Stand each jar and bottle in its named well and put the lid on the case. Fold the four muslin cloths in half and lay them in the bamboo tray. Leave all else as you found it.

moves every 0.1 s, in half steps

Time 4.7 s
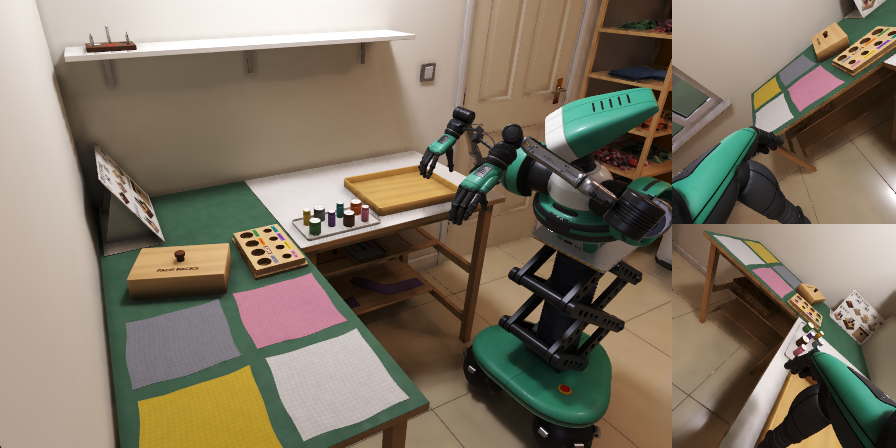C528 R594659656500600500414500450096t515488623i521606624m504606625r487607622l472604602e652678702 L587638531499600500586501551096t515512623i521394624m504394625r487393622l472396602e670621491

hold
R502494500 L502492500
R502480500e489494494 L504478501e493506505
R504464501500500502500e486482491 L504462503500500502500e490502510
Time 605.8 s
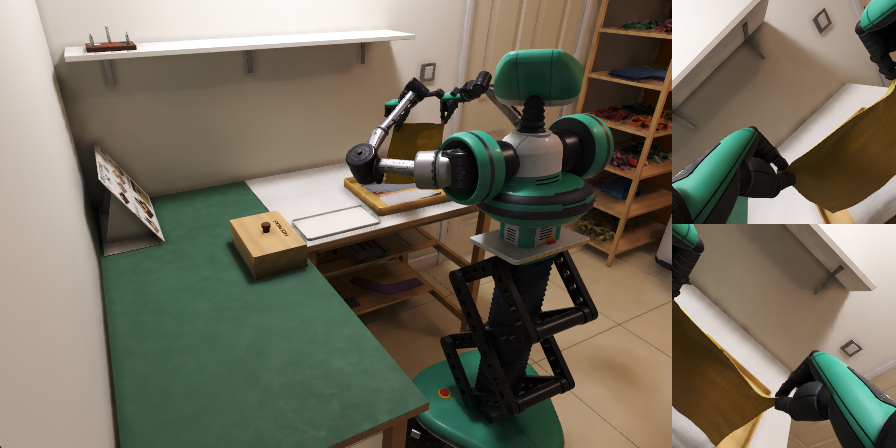C528 R603620694490597524449474582000t512541625i517550625m506545563r490543556l478541551e686634657 L555620669490597524529526408000t516460626i517448626m506455563r490457556l478458551e519622577

R507530493500498500500 L509530484
R507530493 L511530484
R507530493 L511530484
R507528493 L511528484498500502500
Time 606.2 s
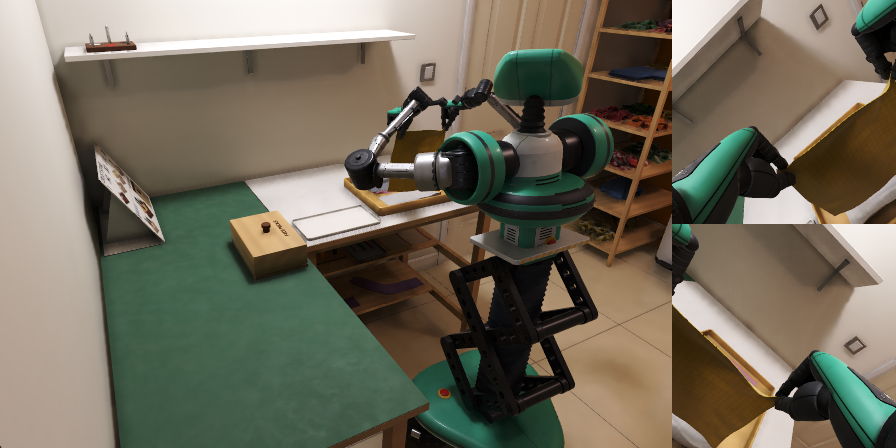C528 R604627692489597524448474582000t512541625i517550625m506545563r490543556l478541551e689638655 L557627665489597524530526408000t516460626i517448626m506455563r490457556l478458551e518625574

R507526493 L509526484
R505522495 L509522487
R503516496 L506516491
R502508498
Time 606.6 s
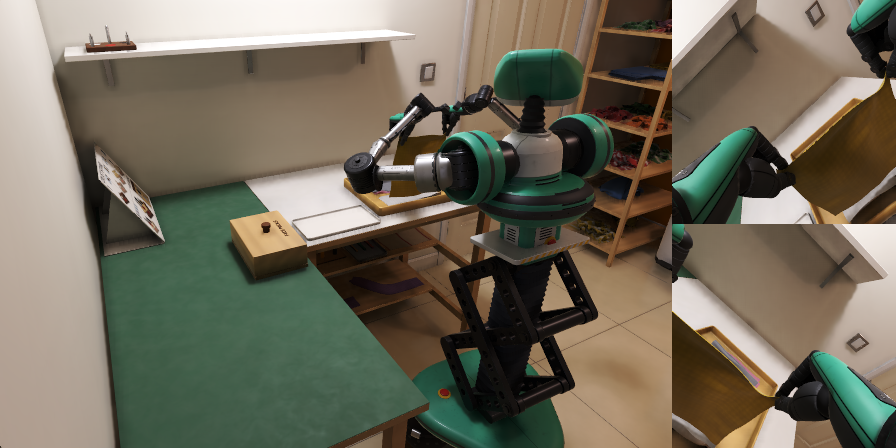C528 R605632691489597524448474582000t512541625i517550625m506545563r490543556l478541551e692641654 L559631663489597523529525408000t516460626i517448626m506455563r490457556l478458551e518627572

L500502498
hold
hold
hold
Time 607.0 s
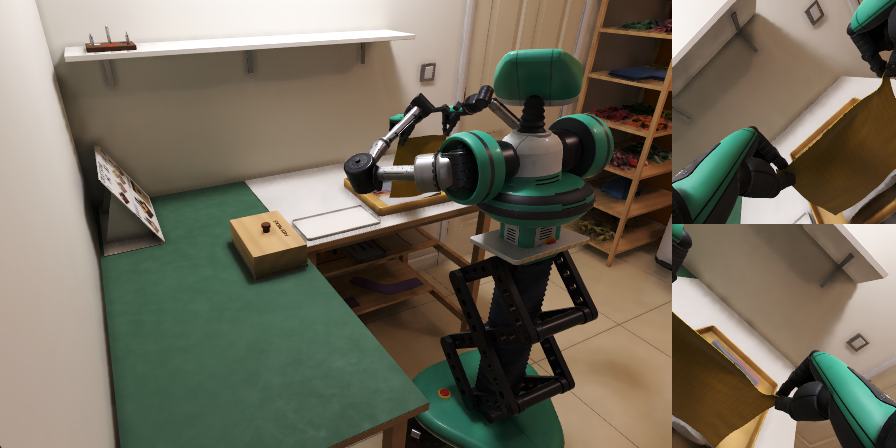C528 R605632691489597524448474582000t512541625i517550625m506545563r490543556l478541551e692641653 L559631663489597523529525408000t516460626i517448626m506455563r490457556l478458551e518627572

hold
L500498502
hold
hold
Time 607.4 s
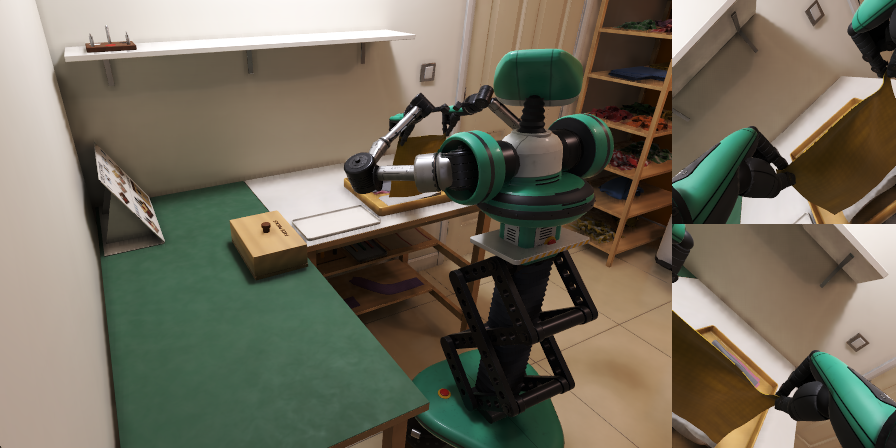C528 R605631691489597524448474582000t512541625i517550625m506545563r490543556l478541551e692641653 L559631663489597523530525408000t516460626i517448626m506455563r490457556l478458551e518627572

hold
hold
hold
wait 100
R500504498 L500506498502498500500
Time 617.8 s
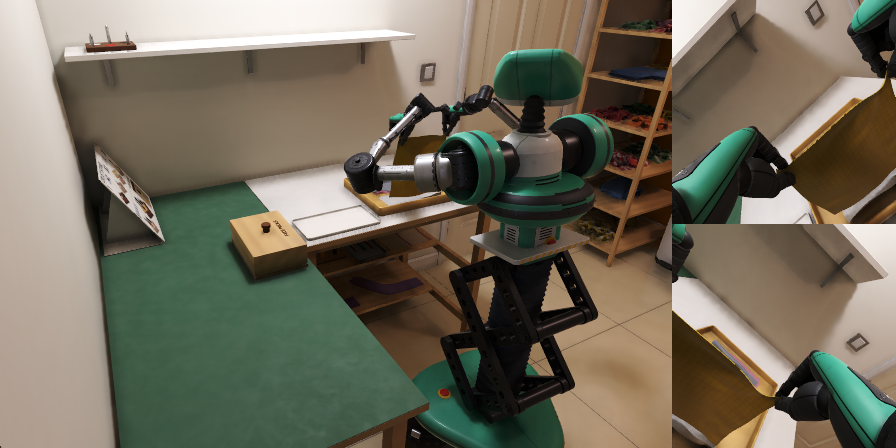C528 R605631691489597524448474582000t513541625i517550625m506545563r490543556l478541551e692641653 L559631663489597523529525408000t516460626i517448626m506455563r490457556l478458551e518627572

R500510498 L501512496
R502518498500498502500 L501518496
R502522498 L500522498
R500524502 L498528500
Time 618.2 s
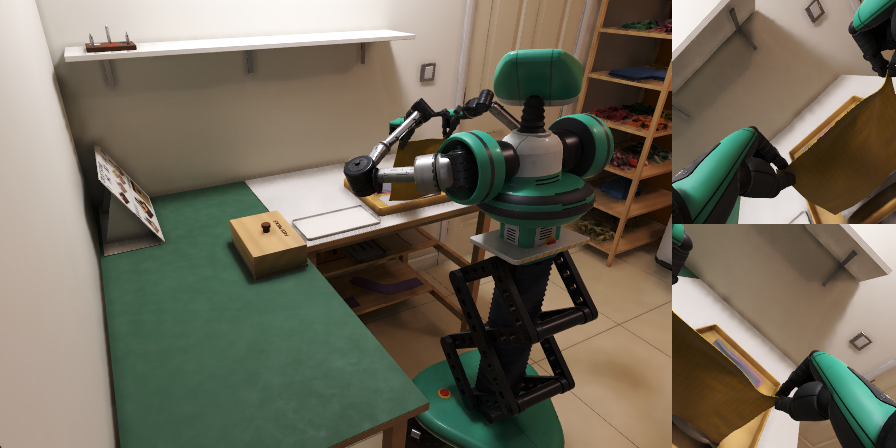C528 R605635691488597523448474581000t513541625i517550625m506545563r490543556l478541551e694643652 L559635663489596524530526408000t516460626i517448626m506455563r490457556l478458551e518629571

R497524505 L495528505
R496526509 L494524511
R493524513 L493524515e500502498
R492520517 L492520519
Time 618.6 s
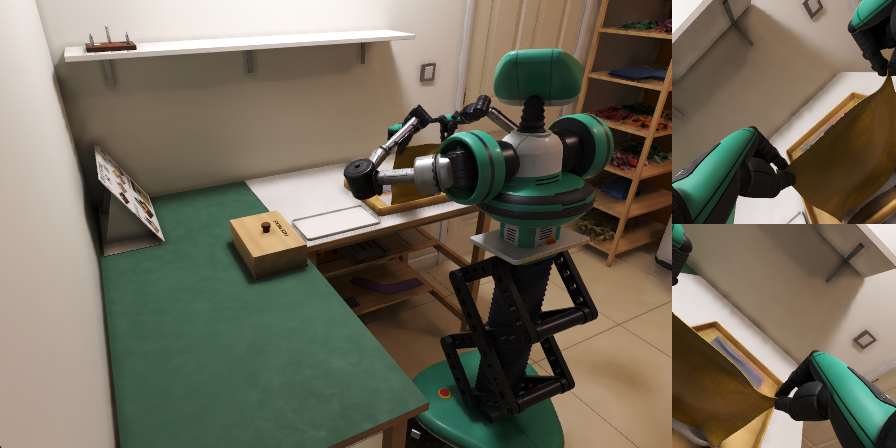C528 R604641694488597523448474581000t513541625i517550625m506545563r490543556l478541551e695645651 L558641665489597523530526408000t516460626i517448626m506455563r490457556l478458551e518631570

R492518517 L488518520
R492520517 L490518520
R492520517 L490516520
R492518519 L489514522
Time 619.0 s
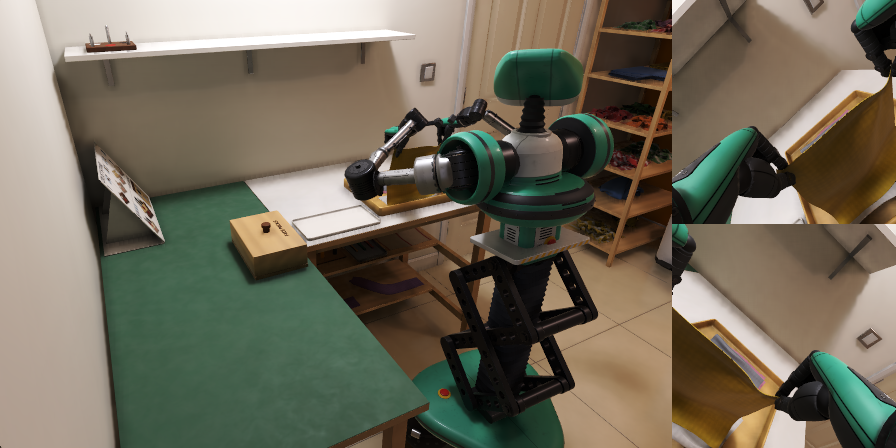C528 R603645697489597523448474581000t513541625i517550625m506545563r490543556l478541551e694646651 L555645670489597523530526408000t516460626i517448626m506455563r490457556l478458551e519632570

R492516519 L487514522
R492516519 L489514522
R491518516 L489516522
R491518516 L489516522
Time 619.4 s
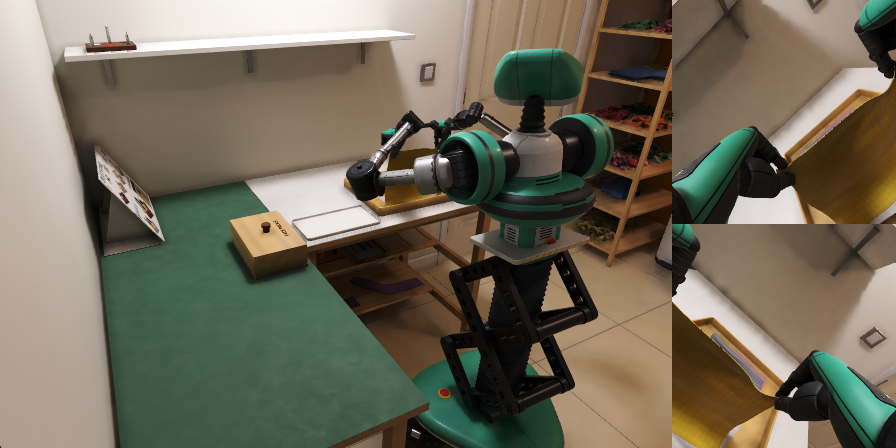C528 R601649701488597523448474581000t513541625i517550625m506545563r490543556l478541551e693647650 L553648675489597523530526408000t516460626i517448626m506455563r490457556l478458551e520633572

R492518517 L488516520
R492518519502500500500 L490516520502500500500
R492518519 L490518520
R492518517 L489516522502500500500
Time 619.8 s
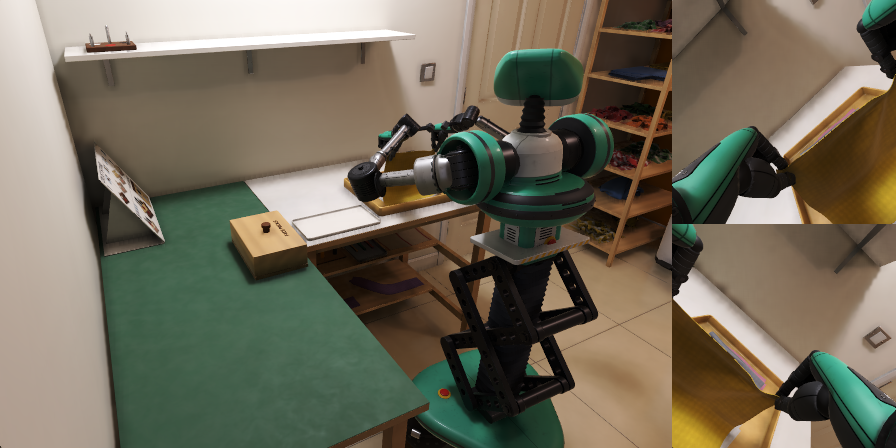C528 R599652705488596524448474581000t513541625i517550625m506545563r490543556l478541551e691648650 L551652679489596524530526408000t516460626i517448626m506455563r490457556l478458551e521635573

R492518517 L489516522
R491518516 L490516520502500500500
R491518516502500500500 L490516520
R492518517 L490516520502500500500
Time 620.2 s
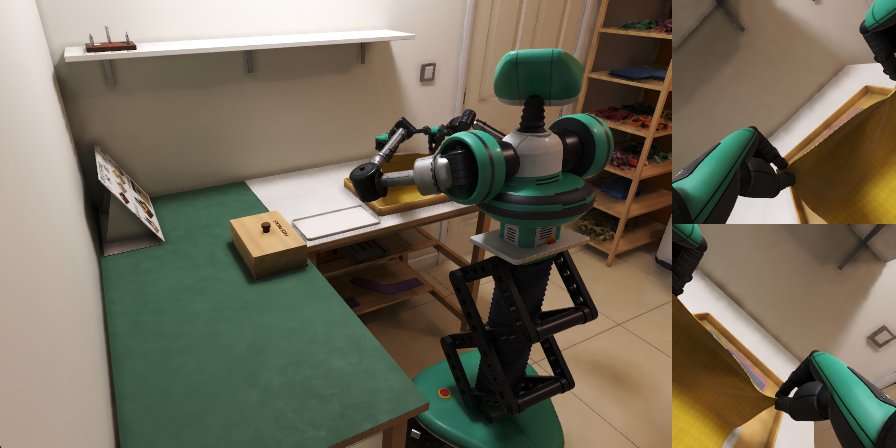C528 R597657709488596524448473581000t513541625i517550625m506545563r490543556l478541551e690649650 L549655684488596525530527409000t516460626i517448626m506455563r490457556l478458551e522636575

R492518519502500502500 L490518520
R492518519 L490518520502500500500
R492518517502500500500e496498501 L490518520
R492518517e495498503 L490518520502500500500
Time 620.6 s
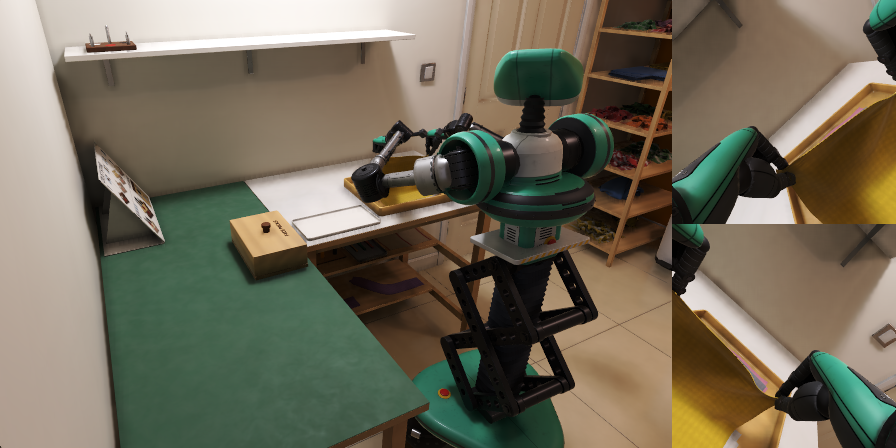C528 R595661713488596525448472581000t513541625i517550625m506545563r490543556l478541551e688649650 L547659689488596525530528409000t516460626i517448626m506455563r490457556l478458551e524637577

R492516517502502500500 L490520518e503500507
R491518516502502502500 L490520518502500500500
R490518518 L490518518504500501500
R492520517502500500500 L490520518
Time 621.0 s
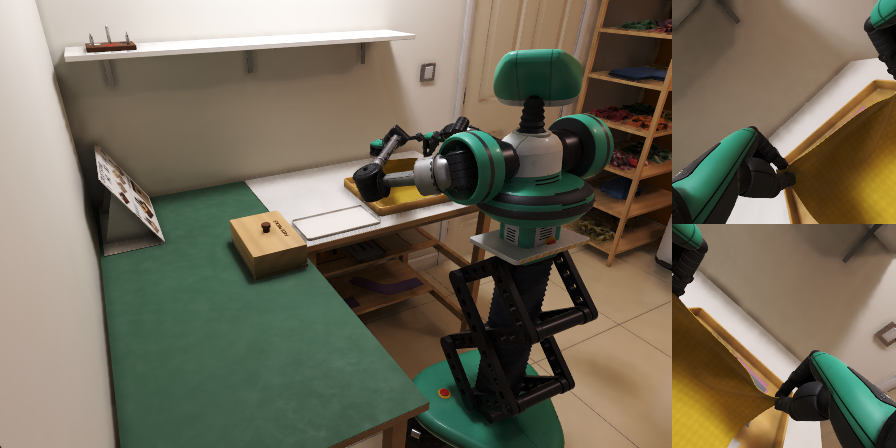C528 R593665717487596526449471581000t513540625i517550625m506545563r490543556l478541551e686650650 L545664693488596527530529409000t516460626i517448626m506455563r490457556l478458551e525638578

R492518517 L490520518502500502500
R492518517502500500500 L490520518502500502500
R492518517 L492520519
R492518517502500500500 L491518516502500500500
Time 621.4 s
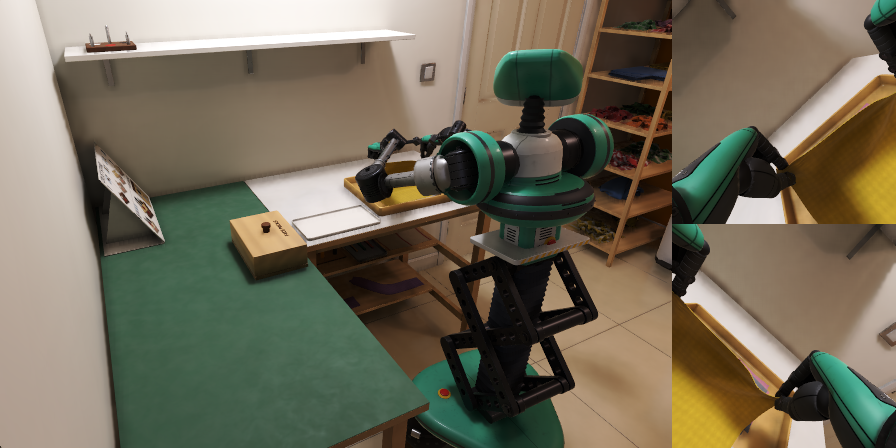C528 R592668720487596526448471581000t513540625i517550625m506545563r490543556l478541551e684650649 L543668697487595527530530409000t516460626i517448626m506455563r490457556l478458551e527639580

R493514515504500503500 L491516516
R494510511 L493514513502500500500
R496510509 L496508509
L497504504
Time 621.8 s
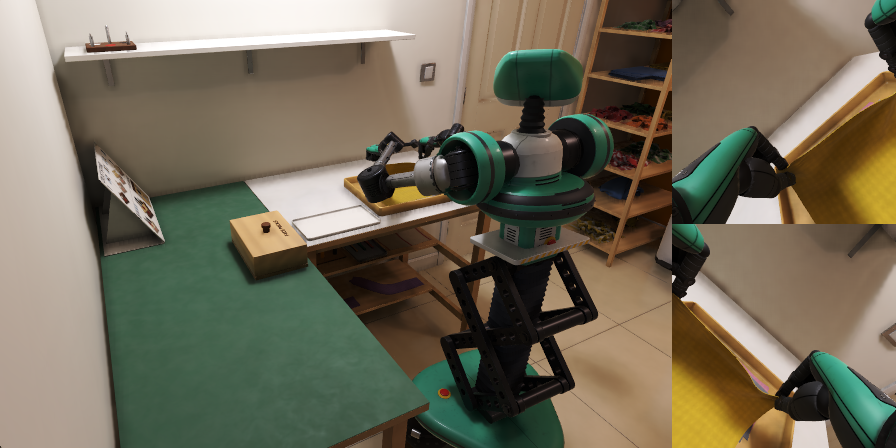C528 R590671723486595528449469580000t513540625i517550625m506545563r490543556l478541551e683651649 L541671700487595528530531409000t516460626i517448626m506455563r490457556l478458551e529640582

L500500502502500500500
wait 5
R502498500
hold
hold
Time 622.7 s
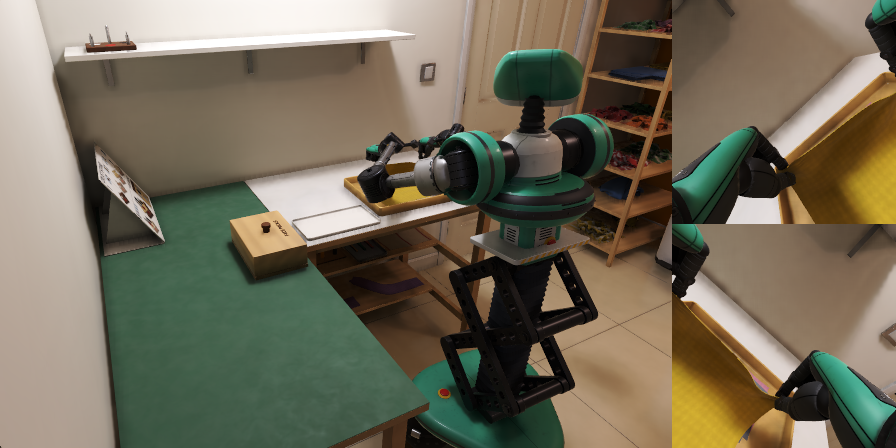C528 R590671723486595528449469580000t513540625i517550625m506545563r490543556l478541551e683651649 L541671700487595529529531410000t516460626i517448626m506455563r490457556l478458551e529640582

hold
hold
R500500500
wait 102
R503500495 L501500494
R504500489 L502500488
R506500483502500498500 L504500480502500502500
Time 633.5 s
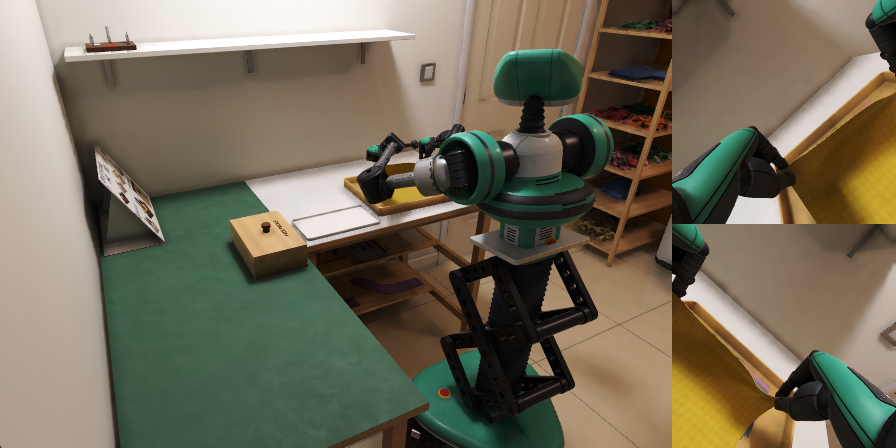C528 R591671722486595528449469580000t513540625i517550625m506545563r490543556l478541551e683651649 L542671698487595529529532410000t516460626i517448626m506455563r490457556l478458551e528640581

R507500477504500501500 L507502477
R510504473504500501500 L510504473504500503500
R511506474506500501500 L510504473504500503500
R511506474505500503500 L511506474505500503500
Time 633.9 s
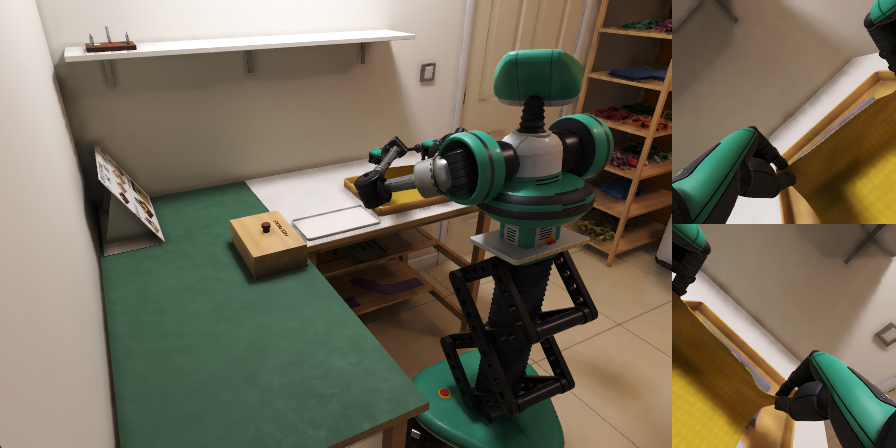C528 R593672717486594532449465579000t513540625i517550625m506545563r490543556l478541551e687654647 L544672693485594531529535411000t516460626i517448626m506455563r490457556l478458551e526642577

R511508474505500503500 L511508476505500503500
R513508476504500503500 L511510476506500501500
R513510476504500503500 L511512476504500501500e492504480
R511514476504500503500 L511514476504500503500
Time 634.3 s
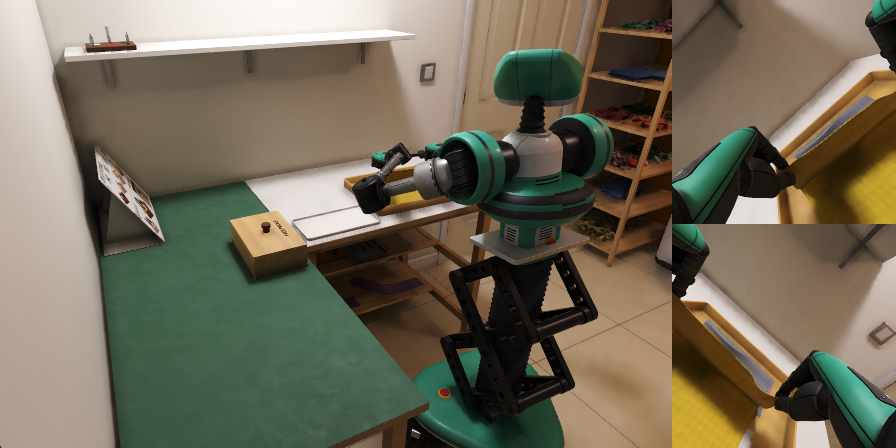C528 R595674712484592534450462578000t513540625i517550625m506545563r490543556l478541551e692657644 L546674689484592535528538412000t516460626i517448626m506455563r490457556l478458551e525644572

R511516478506500501500 L511514478504500503500
R511516478506500501500e522508490 L511518478504500503500
R510518480504500503500 L510518480505500503500
R510518482504500503500 L510520482
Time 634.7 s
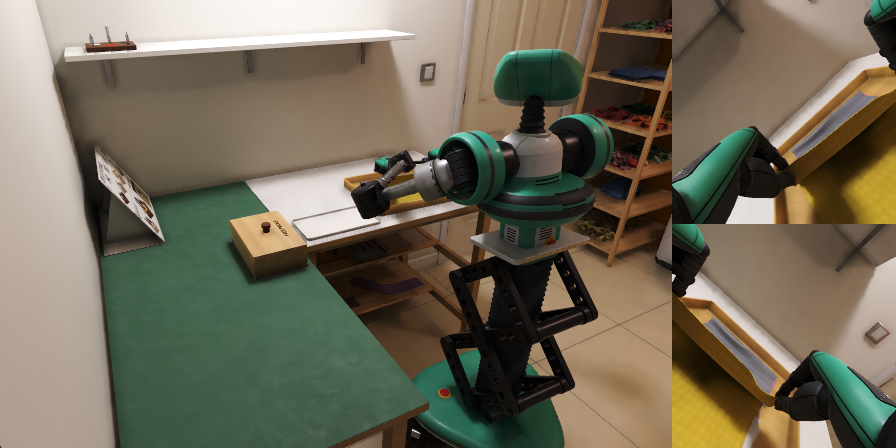C528 R597677708482591538450458576000t513540625i517550625m506545563r490543556l478541551e697659641 L548677684482591538527542413000t516460626i517448626m506455563r490457556l478458551e524647568

R508520481 L509520484504500501500
R508522481504500501500 L508520483
R508522483 L508522483504500501500
R508522483502500500500 L508522483
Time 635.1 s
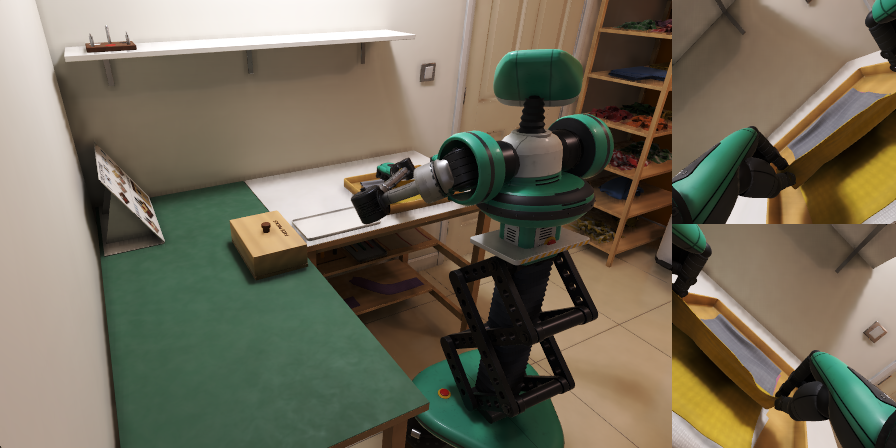C528 R599682704481590540451456575000t513540625i517550625m506545563r490543556l478541551e700661638 L550682680481589540527544415000t516460626i517448626m506455563r490457556l478458551e524649564

R507522485 L508524483502500502500
R507522485502500502500 L507522485
R507520487 L507520487
R506518489500500500500 L504516491
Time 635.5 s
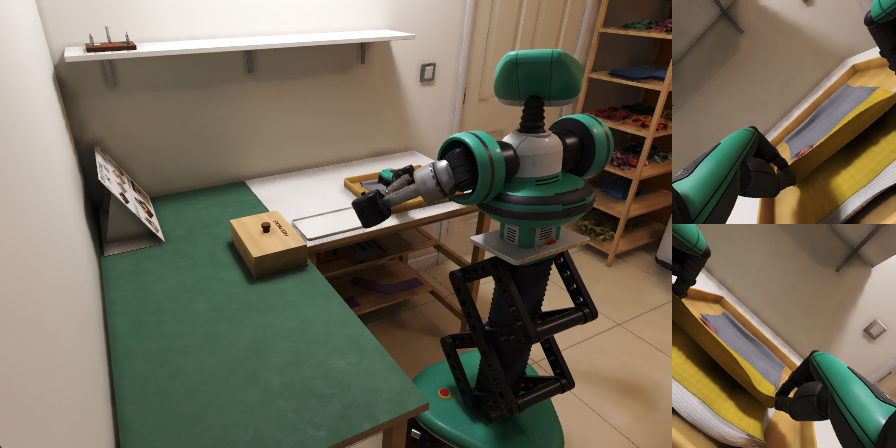C528 R600687701480589541451455575000t513540625i517550625m506545563r490543556l478541551e702663635 L551687677480589541527545415000t516460626i517448626m506455563r490457556l478458551e524651562

R504512493 L504512493
R503506496
L500502498
hold
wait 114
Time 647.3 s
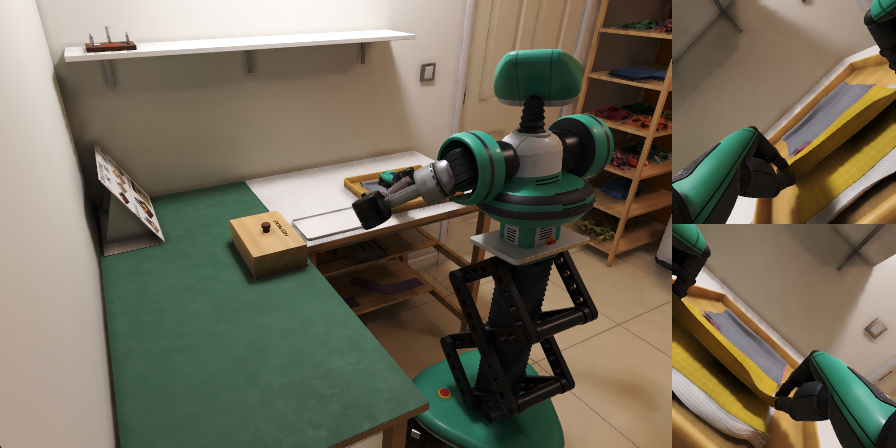C528 R601688700481589541451455575000t513540625i517550625m506545563r490543556l478541551e703664635 L551688677480589541527545415000t516460626i517448626m506455563r490457556l478458551e524652561

R500500498502500500500 L500500498502500500500
R501500494504500501500 L501502494
R502502490504500503500 L502504490504500501500
R502502488505500503500 L502506488506502501500
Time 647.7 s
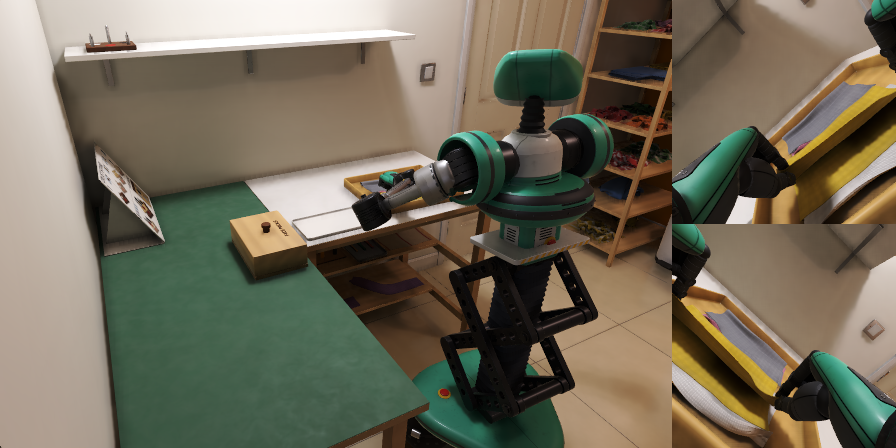C528 R601688699480588543452453574000t513540625i517550625m506545563r490543556l478541551e703664634 L552689676480588543527547416000t516460626i517448626m506455563r490457556l478458551e524653560

R504502489505500503500 L504508489507502504500
R505504487507500504500 L504508489507500504500e498502489
R504504489505500503500 L504508489505500503500
R504504489504500503500 L504506489504500503500
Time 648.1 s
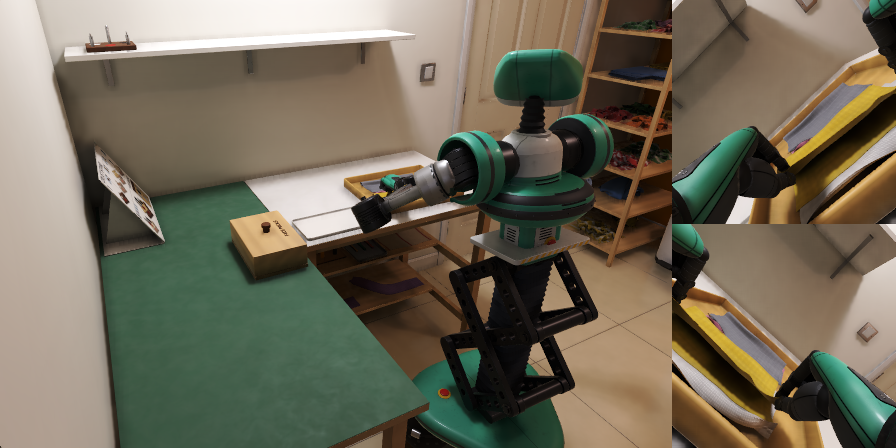C528 R601689697478586546452449572000t512540625i517550625m506545563r490543556l478541551e705666631 L552690673478586547525551418000t516460626i517448626m506455563r490457556l478458551e524653557

R504500493504500503500 L506506491504500501500
R504502493 L503504495
R503500496502500500500
hold
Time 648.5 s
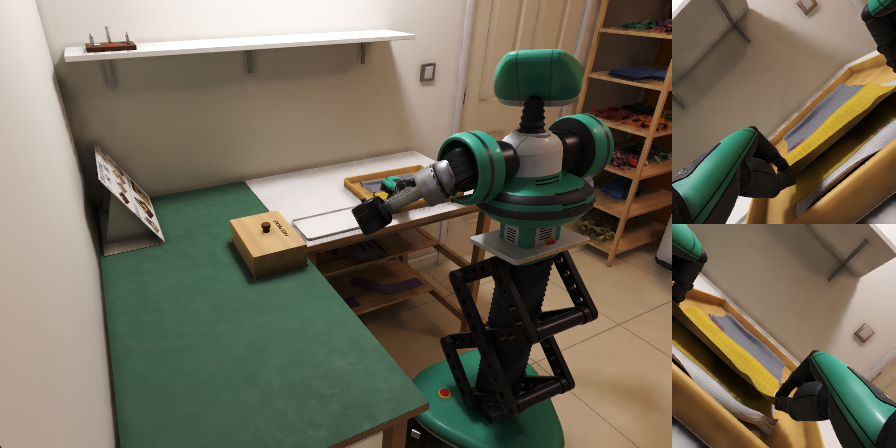C528 R602689696477585548453447571000t512540625i517550625m506545563r490543556l478541551e707666629 L553691672478585548525553419000t516460626i517448626m506455563r490457556l478458551e524654556

R500500500
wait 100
Rl500501500
Rt504517494i503487494m500500501r500499501l500500501 Lt500483493i502515494m500500501r500500501l500500501
Rt503504498i500502500m500499506r500499502l500499503 Lt499496497i500502498m500501506r500501502l501502503
Rt502491499i497513500m500499509r500497506l501498507 Lt499508499i499489500m500501509r500502505l501503505
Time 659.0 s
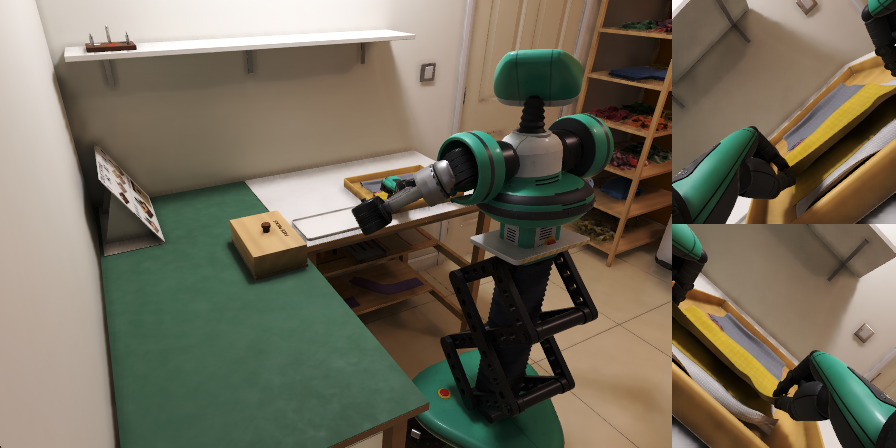C528 R602689696477585548453447571000t514542625i522550625m506544565r490542557l478541552e706667629 L553691672478585548525552419000t516461625i516448626m506456565r490458557l478459552e524654556

Rt501486499i493516500m500501507r500498506l500498505 Lt498511499i498484501m500499507r500502508l500501504
Rt502485499i495514499m500500506r500499504 Lt499512500i499486500m500500502l500501503
Rt500493500i498506500r500500502l500500502 Lt500506500i500494500m500500502r500500504
Rr500500502 Li500500499r500500502l501500502
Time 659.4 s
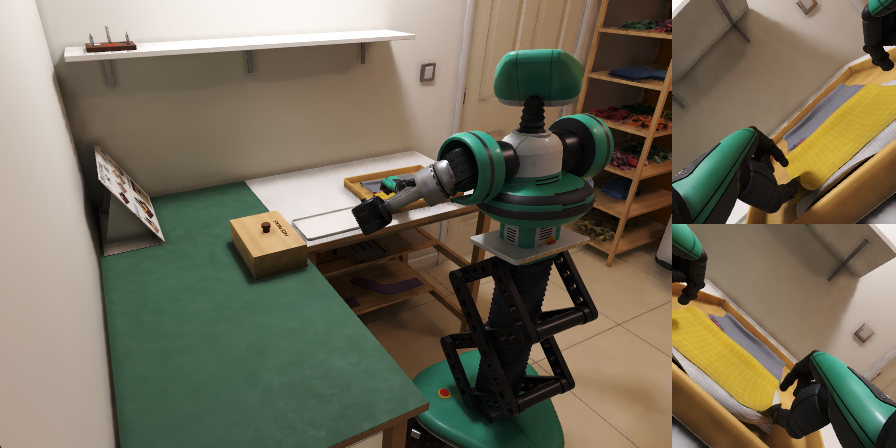C528 R602689696477585548453447571012t515528624i515566625m506544573r490540563l478539557e707667629 L553691672478585548525553419012t515472624i515434626m506455571r490460564l478461557e524654556

Rt500501501r500500502l501500502 Ll501500502
R502498500i500499500r500500502 L498500498m500500502
R506498501t500501500r500500502 L493498494l500500502
R511498504 L487498491
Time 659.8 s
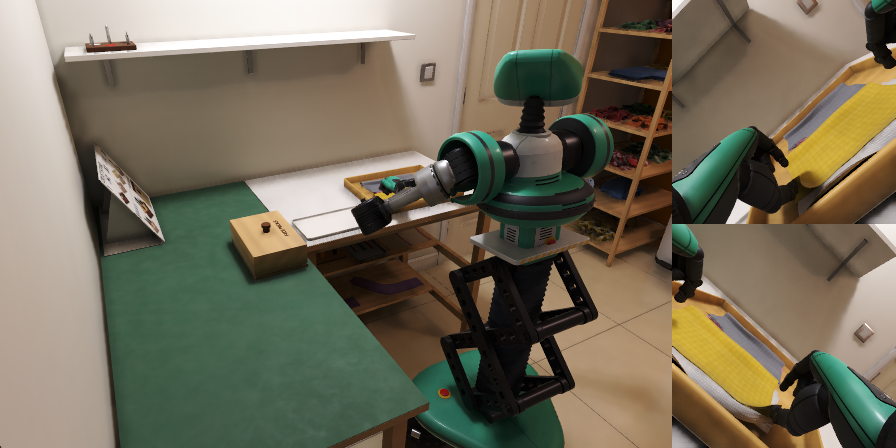C528 R603689696477585548453447571011t515528625i515566625m507544574r490540565l479539559e707666629 L552691672478585548525553419012t515472624i515434625m507456574r490460566l479461559e524654555

R517498506 L484498491
R519498506e518486504 L482496488500500502500
R519496508 L480494488
R519492508498500500500 L478492487
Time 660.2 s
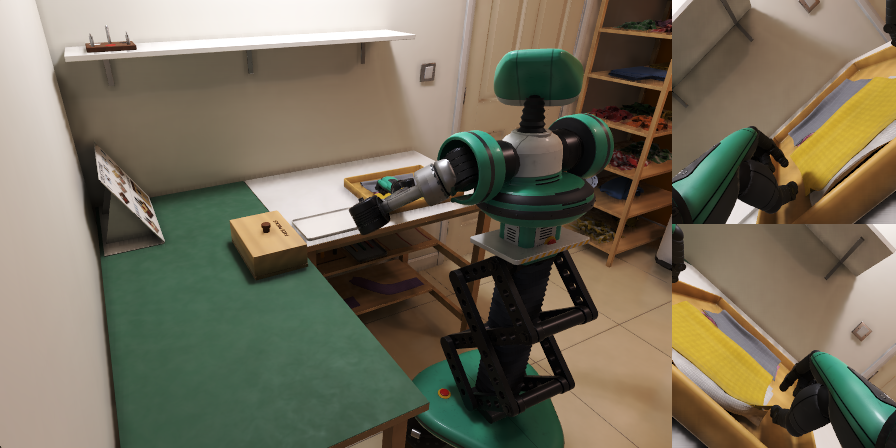C528 R607689697477585548453447571011t515528624i515565625m507544574r490540566l479539559e710664630 L548690669477585548525553419012t515472624i515434625m507456574r490460566l478461560e522652552

R519490508495500497500 L480492490496500497500
R516486509495500497500 L480486490495498497500
R514484509495500497500 L481482492495500497500
R511482506495500497500 L485480495495500497500
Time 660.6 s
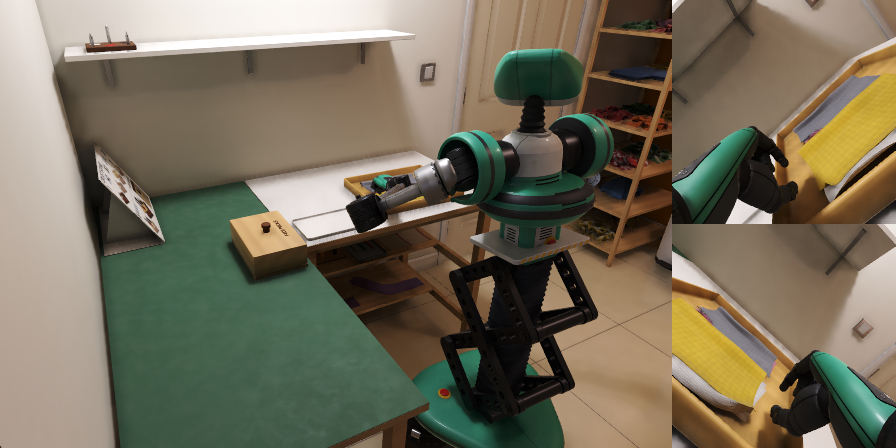C528 R610686699479587544452451573011t515528624i515565625m507544574r490540566l479539559e713661632 L544688667479587545526549417012t515472624i515434625m507456574r490460566l478461560e520649550

R507480504495500497500 L491476496493500496500
R505478503495500497500 L495474497
R504476503495500497500 L496474499494500499500
R502478500495500497500 L498474502495500497500
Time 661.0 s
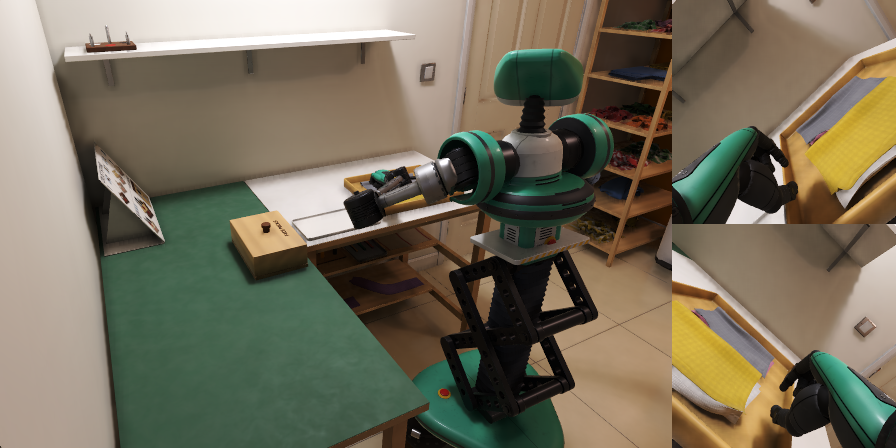C528 R611682699481589541451455575011t515528624i515565625m507544574r490540566l479539559e714658634 L543682667480589541527545415012t515472624i515434625m507456574r490460566l478461560e518646550

R502476500494500499500 L500474500495500497500
R502478502495500497500 L500474500495500497500
R502478502 L500474500495500497500
R500482502496500499500 L498480500
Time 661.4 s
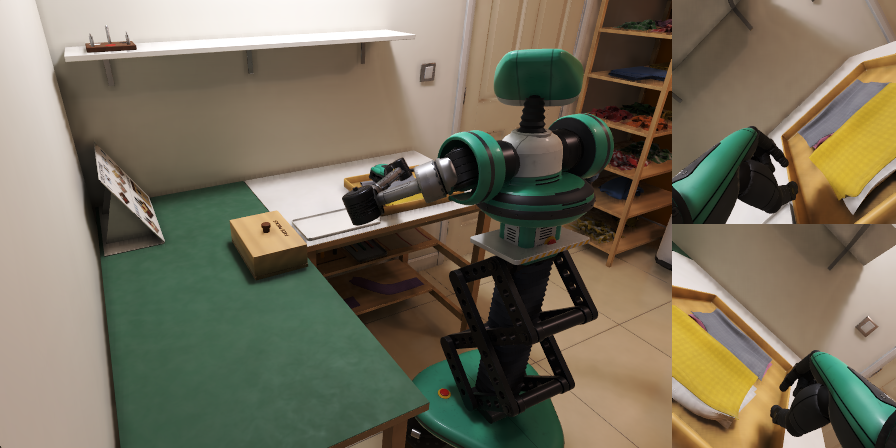C528 R611677699482591538450458576011t515528624i515565625m507544574r490540566l479539559e713656636 L543677667482591538528541413012t515472624i515434625m507456574r490460566l478461560e517643551

R500486500 L498484500498500500500
L500490500498500500500
R500496500 Le495492503
hold
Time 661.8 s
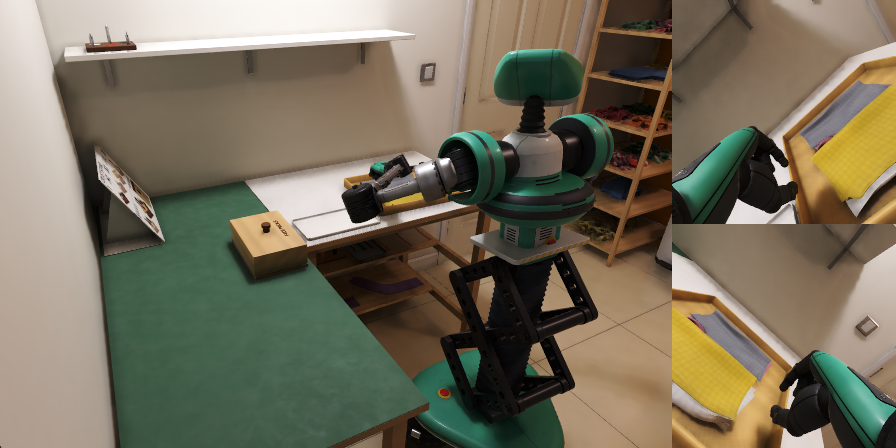C528 R611676699482591537450459577011t515528624i515565625m507544574r490540566l479539559e713656637 L542676667482591537528541413012t515472624i515434625m507456574r490460566l478461560e516642552

hold
R504490499500500498500t500498500i500501500 L499492496t500502500i500498500
R509482496498500498500t500493500i500507500 L496482491498500500500t500507500i500493500
R513472495t500488500i500512500 L495470485t500513500i500487500
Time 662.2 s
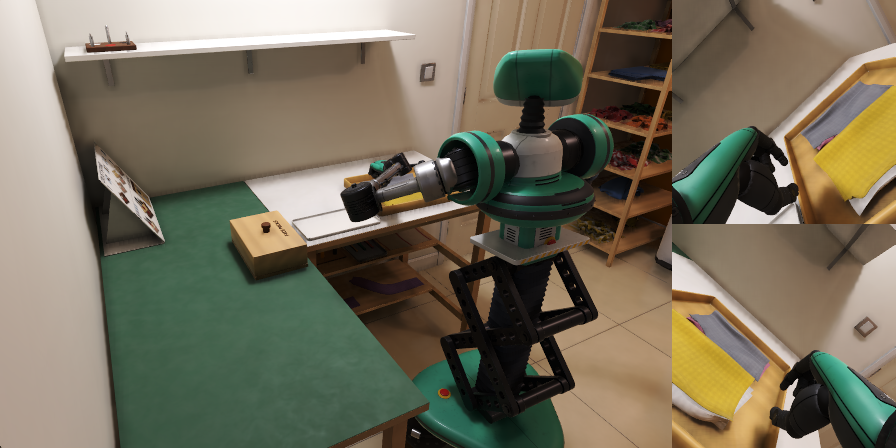C528 R612674699483591537450460577014t515526624i515567625m507544574r490540566l479539559e714655637 L542674666482591536528540413016t515475624i515432625m507456574r490460566l478461560e515641551

R518464493496500499500t500484500i500516500 L495464483498500498500t500516500i500484500m500501500
R520458494t500482500i500517500 L493458482496500497500t500518500i500483500
R520456494496500497500t500482500i500517500 L494456480t500518500i500483500
R522456494t500482500i500517500e514472509 L492456478496500499500t500518500i500486501
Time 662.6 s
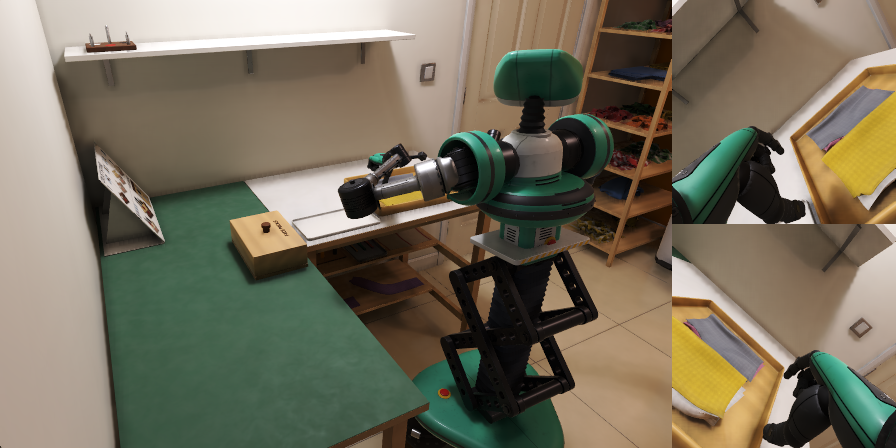C528 R617665698484593534450462578050t515502625i515592626m506544574r490540566l479539559e716651639 L541665661484592535528538412051t515499625i515408626m507457574r490460566l478461560e513637548

R522456494496500497500t500484499i500513500e516472509 L494454480t500516499i500485499
R522456494t500489498i500511498e515474507 L494456480496500497500t500510498i500490498
R520456494496500499500 L494456480496500497500i500494498
R520456494 L492456480496500499500
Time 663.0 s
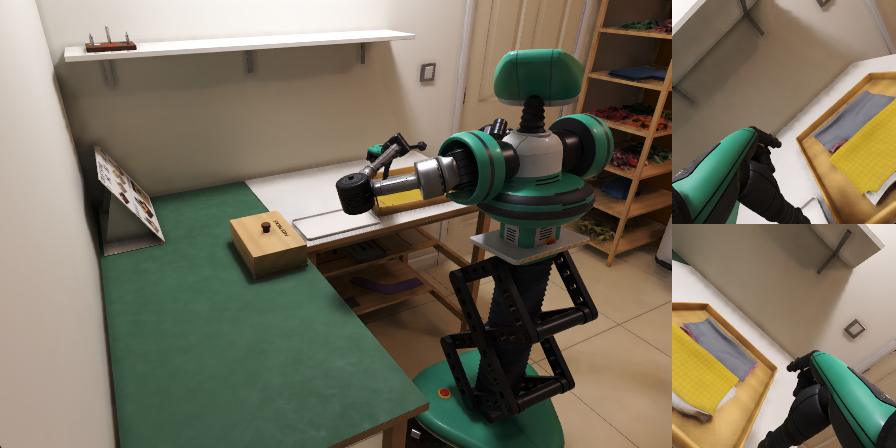C528 R621657696485593533449464578070t515489623i515604624m506544574r490540566l479539559e720646640 L539657658485593533529536411070t515511623i515396624m507457574r490460566l478461560e512632545

R518460493496500497500 L493460482496500499500
R515468495 L495468485
R511476496 L496478489498500498500
R506488499 L497488495
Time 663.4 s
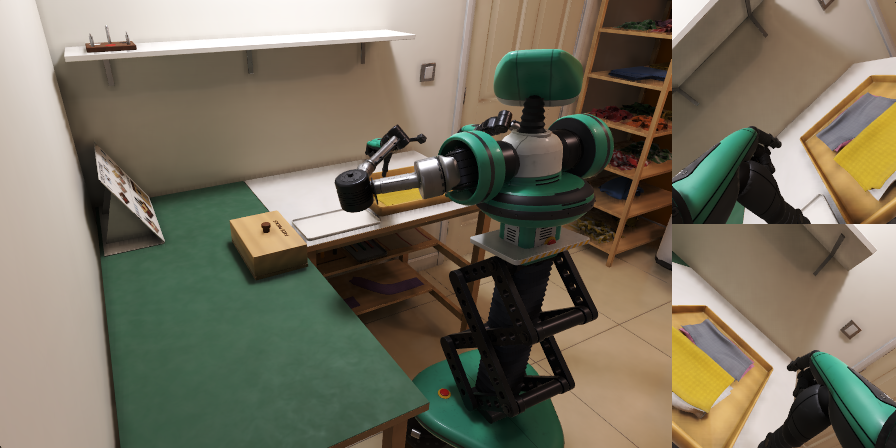C528 R624650695486594531449466579071t515488623i515606624m506544574r490540566l479539559e721642641 L538650654485594531529534411070t515512623i515396624m507457574r490460566l478461560e511628543

hold
R500500500
hold
hold
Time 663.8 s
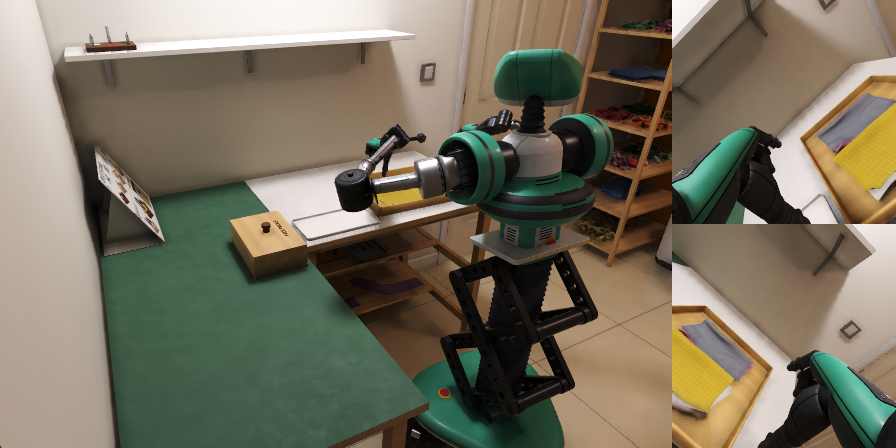C528 R624650695486594531449466579071t515488623i515606624m506544574r490540566l479539559e722642641 L538650654486594531529534410070t515512623i515396624m507457574r490460566l478461560e511628543

hold
hold
hold
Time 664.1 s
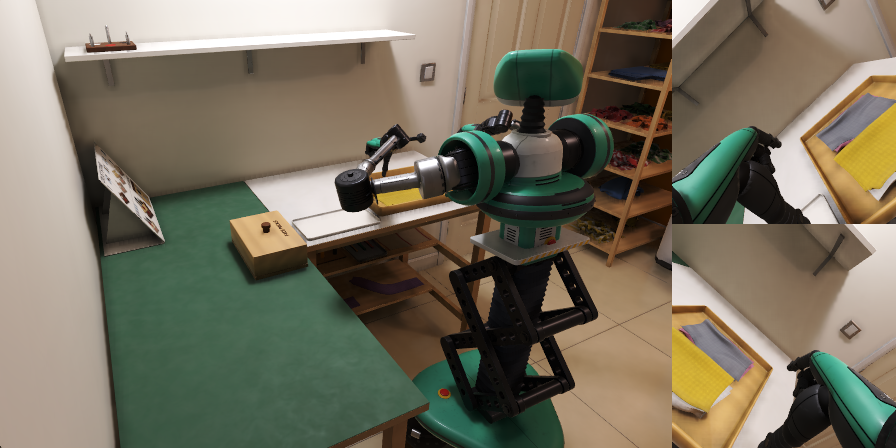C528 R624650695486594531449466579071t515488623i515606624m506544574r490540566l479539559e722642641 L538650654486594531529534410070t515512623i515396624m507457574r490460566l478461560e511628543

hold
hold
hold
hold
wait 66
done
